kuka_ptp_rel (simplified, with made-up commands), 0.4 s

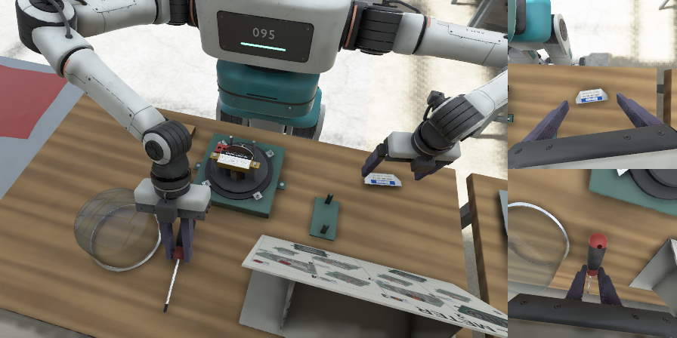R joints 110 24 -115 96 -97 60 72, 571 -80 933, 42 6 -91, -7 100 3, 26. L joints 117 86 -111 128 -75 101 -127, 270 351 941, -21 -4 -98, -16 99 0, 116. Torso joints 337. Base. Camera 747 111 1586, -53 -11 -84, -22 97 1

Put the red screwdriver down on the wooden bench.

R: PTP_REL {A1 -2.06, A2 -1.09, A3 -1.34, A4 -0.32, A5 -2.89, A6 -1.11, A7 0.89}
R: GRIP(0.0)
L: PTP_REL {A1 -0.87, A2 0.22, A3 -0.50, A4 0.03, A5 -0.95, A6 -1.06, A7 -0.67}
